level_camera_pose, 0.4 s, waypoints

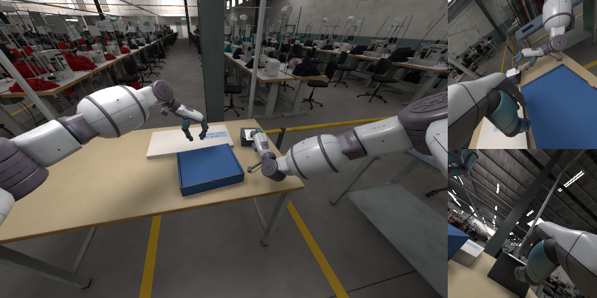R 169 498 687, -9 52 85, -6 -86 51, 29, tips 21 33 153, 30 83 154, 6 83 154. L -137 421 611, 0 100 0, -93 0 -37, 30, tips 21 -32 153, 30 -83 155, 6 -84 154. Base. Camera 579, 0 63 77, 100 0 0
R542624422491552585494414551029t500500500i500500500m500500500 L466605403500600500407500463030t500500500i500500500m500500500 B500500500

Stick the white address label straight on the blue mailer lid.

R542624425491552585494415552029
